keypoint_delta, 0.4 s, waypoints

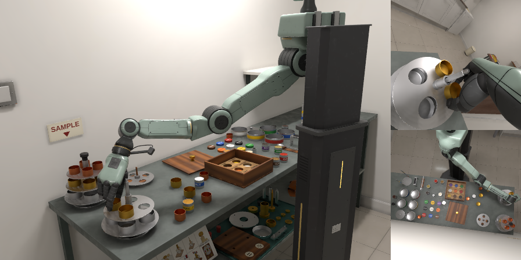R -306 552 1014, -20 98 4, -20 0 -98, 29, tips 20 22 149, 20 86 150, 8 54 76, -14 52 68. Camera 657, -1 28 96, 100 4 0

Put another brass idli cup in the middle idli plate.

R500495500500501504499501496t500498500i500502500m500499501r500499501
